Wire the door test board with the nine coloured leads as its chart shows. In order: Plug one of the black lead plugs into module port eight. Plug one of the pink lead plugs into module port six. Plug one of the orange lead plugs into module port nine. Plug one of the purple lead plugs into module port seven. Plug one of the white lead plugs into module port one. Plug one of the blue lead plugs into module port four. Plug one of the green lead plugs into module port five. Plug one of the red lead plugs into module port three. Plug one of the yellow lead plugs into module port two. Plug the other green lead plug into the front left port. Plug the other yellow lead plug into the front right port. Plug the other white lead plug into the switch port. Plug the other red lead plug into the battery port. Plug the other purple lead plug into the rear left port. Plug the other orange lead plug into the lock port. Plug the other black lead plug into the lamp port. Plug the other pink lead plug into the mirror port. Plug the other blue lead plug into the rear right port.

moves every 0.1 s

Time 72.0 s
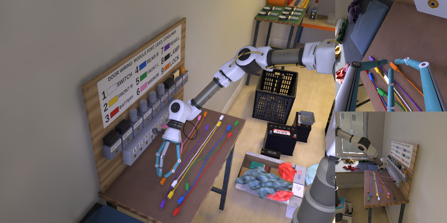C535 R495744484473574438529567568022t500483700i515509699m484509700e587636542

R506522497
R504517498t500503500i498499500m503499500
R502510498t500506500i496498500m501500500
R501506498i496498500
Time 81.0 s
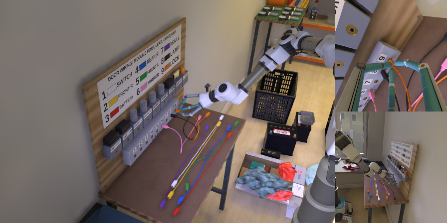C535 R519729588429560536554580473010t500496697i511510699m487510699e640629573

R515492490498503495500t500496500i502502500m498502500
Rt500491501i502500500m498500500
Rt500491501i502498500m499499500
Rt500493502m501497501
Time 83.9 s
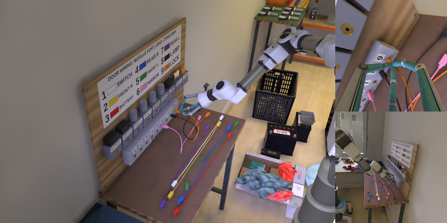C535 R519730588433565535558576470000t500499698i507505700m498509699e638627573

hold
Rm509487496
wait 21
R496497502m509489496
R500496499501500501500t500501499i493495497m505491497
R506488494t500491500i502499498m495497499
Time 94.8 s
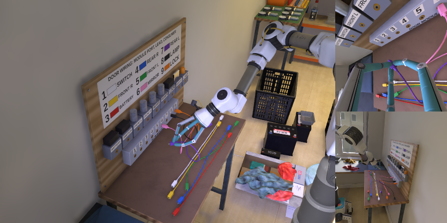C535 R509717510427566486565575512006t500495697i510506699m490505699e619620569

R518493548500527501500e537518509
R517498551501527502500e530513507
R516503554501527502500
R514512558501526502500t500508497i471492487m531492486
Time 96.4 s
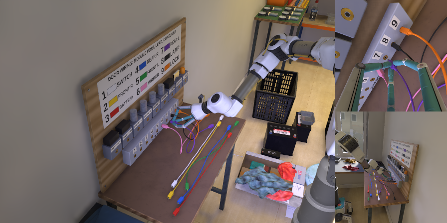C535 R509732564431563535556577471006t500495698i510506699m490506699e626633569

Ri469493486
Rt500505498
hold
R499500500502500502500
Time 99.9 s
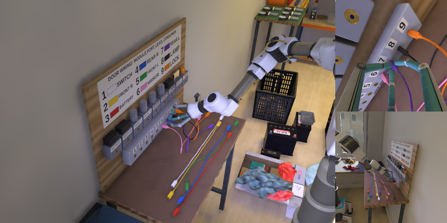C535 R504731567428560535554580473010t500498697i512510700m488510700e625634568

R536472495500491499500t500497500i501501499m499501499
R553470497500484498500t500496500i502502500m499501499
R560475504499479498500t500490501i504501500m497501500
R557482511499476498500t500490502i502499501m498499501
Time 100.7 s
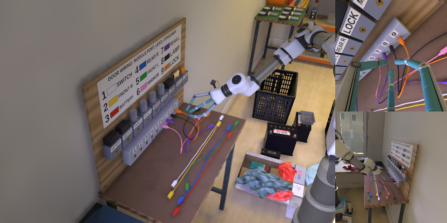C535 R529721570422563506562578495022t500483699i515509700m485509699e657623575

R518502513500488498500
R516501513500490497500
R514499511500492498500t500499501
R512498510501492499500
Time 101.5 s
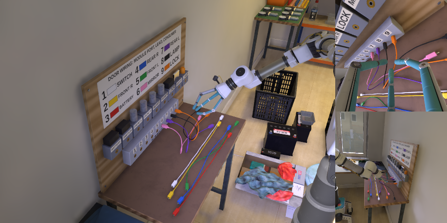C535 R539723577425566490565575508023t500482700i515509700m485509699e671631572

R528501526501479498500
R534502531501476498500
R535501533501474498500
R536502532501473498500
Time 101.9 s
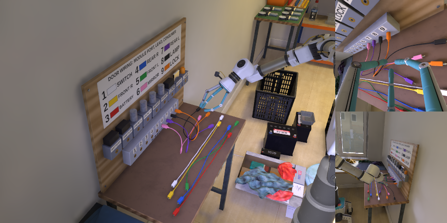C535 R549724586431568473563574525023t500482700i515509700m485509699e672634571

R536502532501473498500
R536503532501473498500
R536503532502473498500
R536504531502473497500
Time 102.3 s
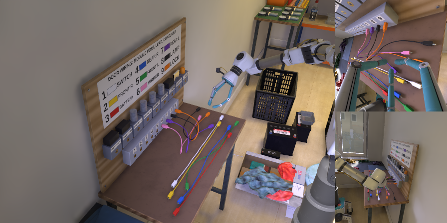C535 R561726595443569456554572544023t500482700i515509700m485509699e665639570

R531503524501477497500
R521500514501485498500
R511498505500492499500
hold
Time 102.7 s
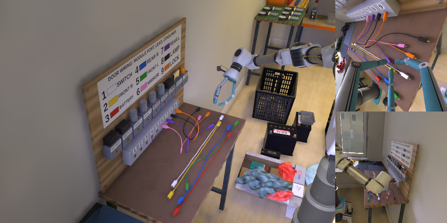C535 R568727600452570448547571552023t500482700i515509700m485509699e653643569

hold
hold
hold
hold
R501497497e497505500
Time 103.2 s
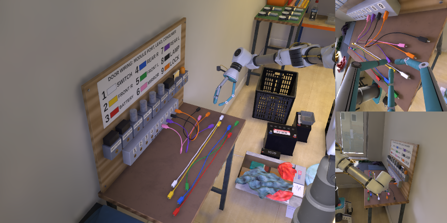C535 R568727600453570447547571553023t500482700i515509700m485509699e652643569

Re500507501
Re504510503
R502497498e506512504
Re506513504
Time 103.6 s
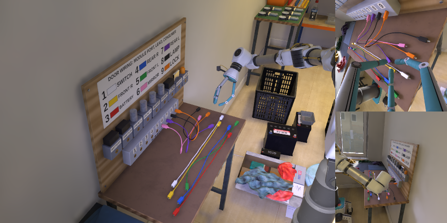C535 R568727600453571447547571553023t500482700i515509700m485509699e654644570

Re506513504
R501498498e504513504
Re502512503
hold
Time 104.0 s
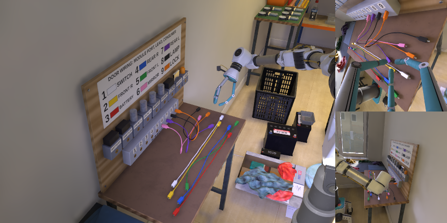C535 R568727600453571447547571553023t500482700i515509700m485509699e658647572

R501498498
hold
hold
hold
R507506504501494499500
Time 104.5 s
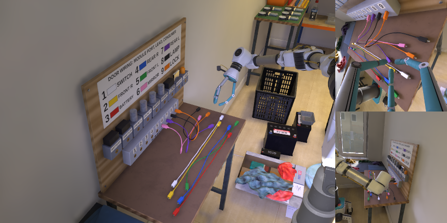C535 R568727600453571447547571553023t500482700i515509700m485509699e658648572

R514514510501488499500
R514520511501485499500
R509523507501488499500e421524484
R505517500501492499500e434518484
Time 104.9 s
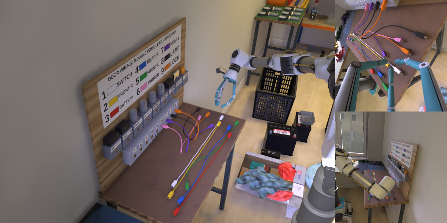C535 R572734605460571442540570559023t500482700i515509700m485509699e643653570

R503510496e456511488
Re475505493
hold
hold
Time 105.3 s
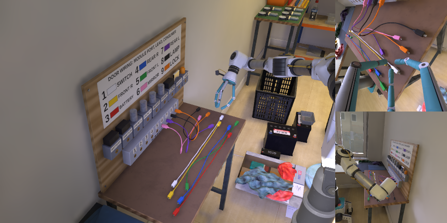C535 R572736605462572441539570560023t500482700i515509700m485509699e634656567

hold
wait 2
R502498495500504500500
R503499496500509500500
R505500496500516500500
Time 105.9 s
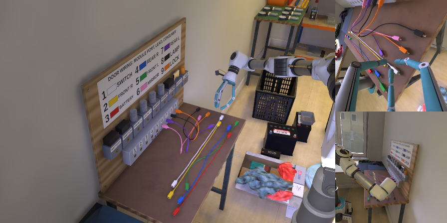C535 R572736605461572442541570559023t500482700i515509700m485509699e638656568

R508498494500521500500
R507497492500524500500
R506495491500526501500
R505495490500526501500
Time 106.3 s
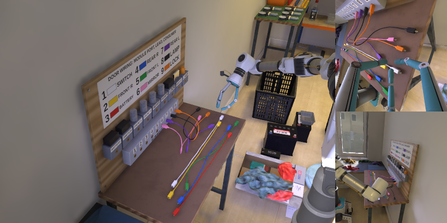C535 R573737604449572453554569548023t500482700i515509700m485509699e662654570

R505495490500526501500
R505496491500526501500
R504497491500527500500
R504498491500527500500
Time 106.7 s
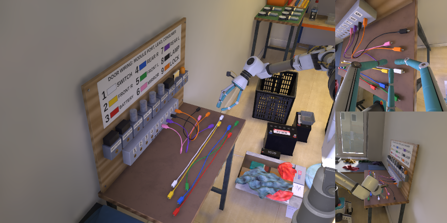C535 R573736603438572469565569532023t500482700i515509700m485509699e679645570

R504497491500526501500
R504498491500523501500e516462503
R504499492500520500500e511471502
R504501493500518499500e509483500
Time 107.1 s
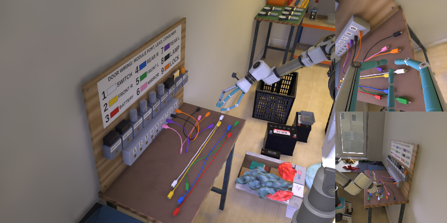C535 R573735602432572486570570514023t500482700i515509700m485509699e686632571

R504501493500518499500e516497494
R505500492500520500500
R506497492500523500500
R505496491500525500500
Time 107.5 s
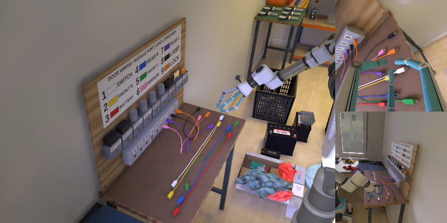C535 R574736601431572500572569499023t500482700i515509700m485509699e691631569

R504495491501526500500
R503496491501526500500
R503496492501526501500e505499498
R502496492500527501500e505506497
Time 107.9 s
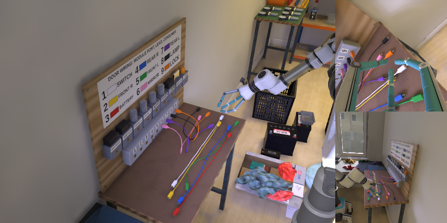C535 R575736601434572520569569479023t500482700i515509700m485509699e692628569

R502496492500527500500e503512497
R502497492500527500500e499516498
R502498491500526499500e494516500
R502498492500526499500e491517501
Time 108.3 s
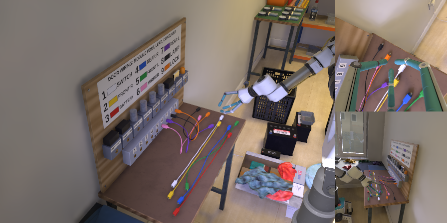C535 R576736600441572537560570460023t500482700i515509700m485509699e693632568

R502498493501527499500
R501498494501527500500
R500498493501527500500
R499498492500526500500
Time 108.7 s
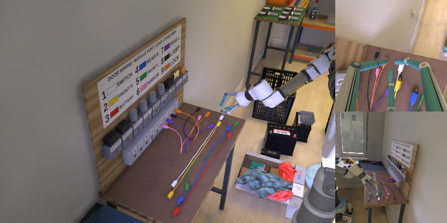C535 R577735599453572551549570447023t500482700i515509700m485509699e691642566

R498498492500526500500
R498498492500526500500
R498498493500526500500
R499498493500526499500
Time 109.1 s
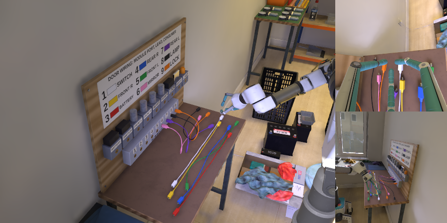C535 R578735598471572563530569434023t500482700i515509700m485509699e686660561

R499498494500527499500
R499498494500527499500
R498498494500527500500
R498498494500526500500
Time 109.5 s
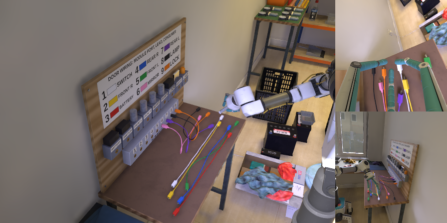C535 R579735597490572568510569428023t500482700i515509700m485509699e676675555

R499498494500526500500
R499498495500526500500
R499498496501527500500
R499498496501527500500
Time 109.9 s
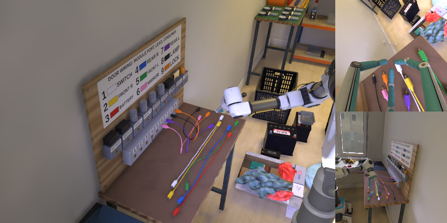C535 R579735596509573568490569428023t500482700i515509700m485509699e663685549

R499498496501526500500
R499499497500525500500
R495497499500522501500e459521473
R494498500500518501500e457535450
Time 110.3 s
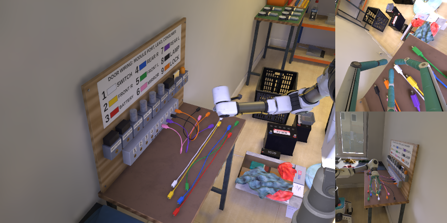C535 R580735595527572563471569434023t500482700i515509700m485509699e650691543

R499501498500513500500e462539438
R504503496
hold
hold
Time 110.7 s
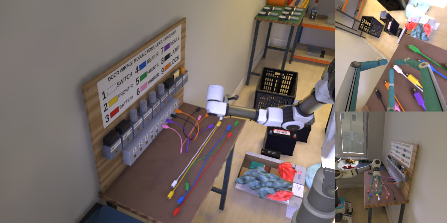C535 R580735594534573559463569437023t500482700i515509700m485509699e641700528

R502499500501500499500
hold
hold
R497506501
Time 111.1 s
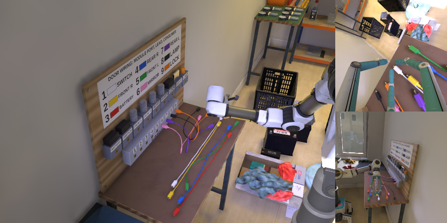C535 R580736595535572560464569438023t500482700i515509700m485509699e641701528

R493513503
R489522504
R488525504
R490525504501500500500
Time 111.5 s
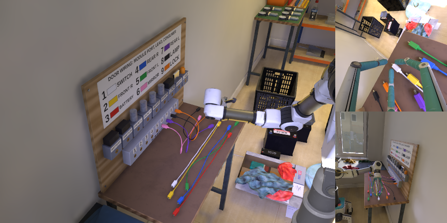C535 R578741596535572560464569438023t500482700i515509700m485509699e638701527

R493522503
R495518502
R497514500t500504500i498498500m502498500
R499509499t500506500i496497500m504497500
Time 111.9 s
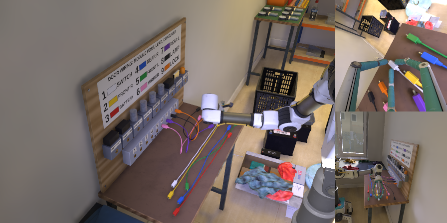C535 R576748597535571560464570438021t500483700i515509700m485509699e636701526

R500505499t500506500i496497500
R500503499t500506500i495497500m504498500
Rt500506500i499500500m500501500
R501501499t500504498i495499498m504499498
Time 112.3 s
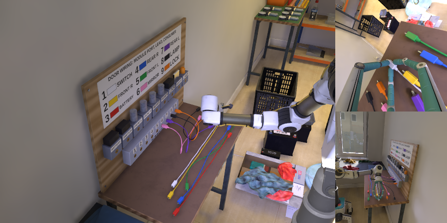C535 R575749597535571561464570438012t500489701i512505700m488506700e636701526

Rt500512495i485493494m514493494
Rt500509496i487494495m512494496
Rt500510496i487494495m512495496
Rt500510496i486494495m513494496
Rt500511496i484493494m515494495
Rt500512496i482493493m516493494
Rt500513496i481492493m518492493
R500499499t500514495i480491492m519491492
R498489498499499500500i478491491m520491492
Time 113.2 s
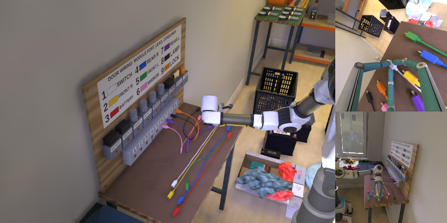C535 R575749597535571561464570439008t500492698i511505699m489505699e636701526

R495476497499497500500t500515494i477490490m522490490e497499502
R489457495500494500500i475489489m524489489
R483444491501491500500t500508497i480491492m520492492
R475440481501487499500
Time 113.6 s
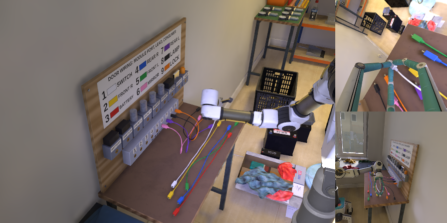C535 R571737596531571563468570436006t500495697i511505699m489505699e636700527

R469444471501483499500i479492492
R465456460502480499500i479492491m521492492
R464468452502477500500
R463479447502475500500
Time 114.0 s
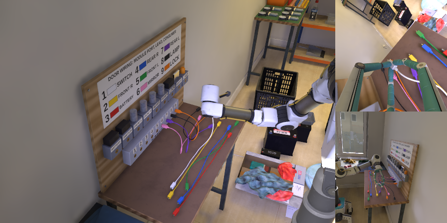C535 R561725587520570568481571432007t500495697i511505699m489505699e633699527

R463486444502475500500
R463490442502475500500t500507498i478492491m521493491
R463491442502475500500
R463491442502474500500
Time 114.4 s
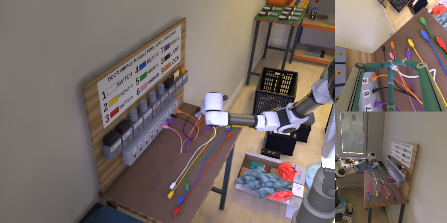C535 R548721570500569573499573431007t500494697i511505699m489505699e633701525

R463491443502474500500i477493491m522493491
R463491443502474501500t500507498
R464491444501474501500t500508498i476493490m523493491
R464491444501474501500t500506498
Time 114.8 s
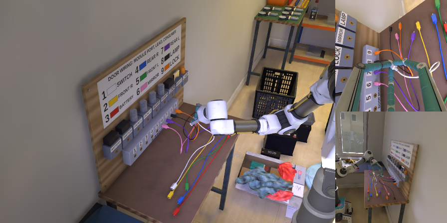C535 R535719553480567571518574435007t500495698i511505699m490506699e631701523

R464492444501475501500
R463492444502475501500m523493491
R462493444502474501500
R461495444502474501500e488499494
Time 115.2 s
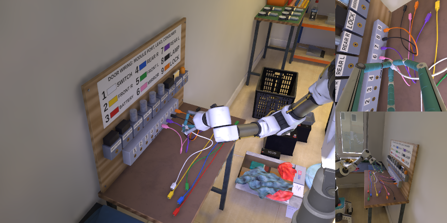C535 R520716533459566563536576445007t500495698i511506699m490506699e627701521

R460500444501475501500
R458506444501477501500t500505499m524493490
R456511445501479501500
R456518447501480501500
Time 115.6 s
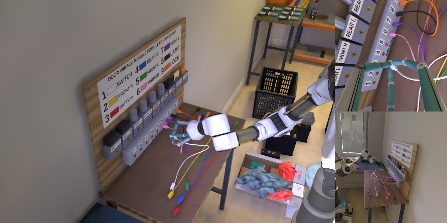C535 R506718516444564552548576456007t500494698i511505699m490506699e622701518

R455522449500482502500t500505498i475493489
R454525452500483501500
R451526456500484501500t500507497i472492488m527492488
R449524466500486501500t500509497i470491487m529491487
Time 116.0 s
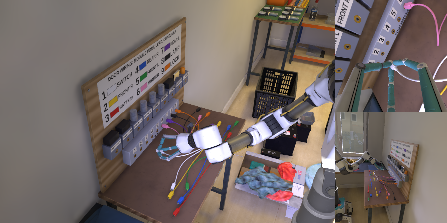C535 R493725502436564543553577465007t500495698i511506699m490506699e615700514

R449522477500488501500t500510496i467490485m532490485
R456516491500492501500i468491486m531490486
R466510500i469491487m530491487
R479505504t500509497i469491486
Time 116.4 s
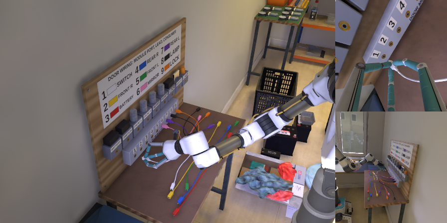C535 R477732497432563537556578471006t500496697i510506699m490506699e607696511

Rt500502500i477495491m522495491
hold
Ri475494490m525494490
Ri474493489m525493489
hold
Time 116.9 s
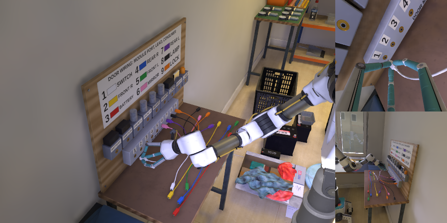C535 R475732498431563536556578471007t500494698i510506699m490506699e606696511

R500498500
R498499500501500502500
R496500501502500504500
R496500501
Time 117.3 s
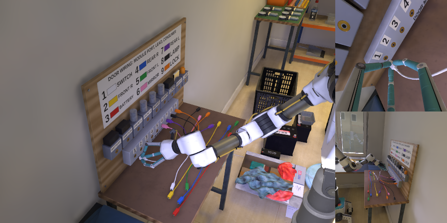C535 R474732498431562536555578471007t500494698i510506699m490506699e606696511

hold
R496499501
R493499503
R492499503
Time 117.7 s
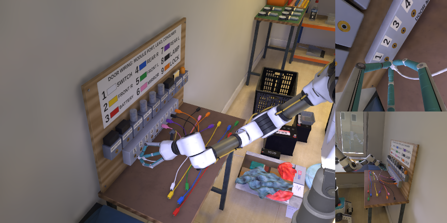C535 R473732499429560537553580472007t500494698i510506699m490506699e605695511

R492499504
R493499503
R494498502
R495498502t500504499m526493489
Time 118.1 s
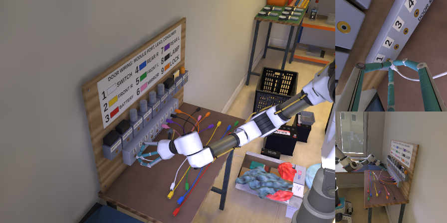C535 R471732500429560537553580472007t500495698i510506699m490506699e604695510

Rt500506498i472492488m529492488
Rt500507497i470490486m531490486
Rt500507497i469490486m530490487
hold
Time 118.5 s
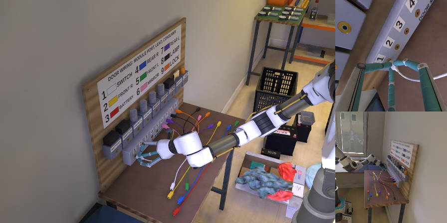C535 R470732500429560537554580472006t500497697i511507699m490508699e603694510

Rt500505498m530490487
Rt500505499
R497499503
R496498504m530491487
R494498505
R494498506i468490486
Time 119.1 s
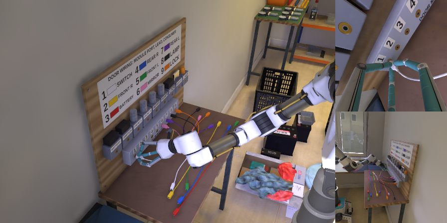C535 R470732500429560537554580472006t500497697i511508699m490508699e603694511

R494498505t500504499
hold
hold
R495499504i468490486
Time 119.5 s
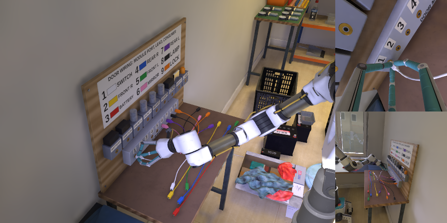C535 R469732501429561537554580472007t500498697i510509699m490510699e603694511

hold
Rm531489486
hold
hold
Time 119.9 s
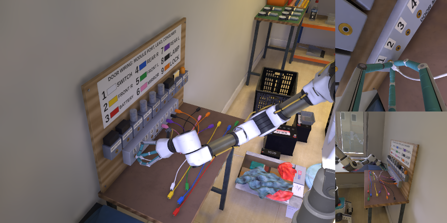C535 R469732501429561537554579472007t500499697i511509699m490510699e603694511

R499499502t500501499i483494494m516494494
R502498500t500499500i499500500m500500501
R508494497500501500500i501500500m499500500
R515489493
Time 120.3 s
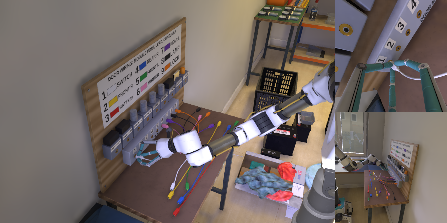C535 R470731501429561537554580472010t500498697i512510700m488511699e603694511

R520488489499501498500t500498500i500500499m500500499
R522490487498500497500t500497500i501501499m499501499
R517494489t500495500i503502500m497502500
R510497493499500498500t500491502i502500501m497500501
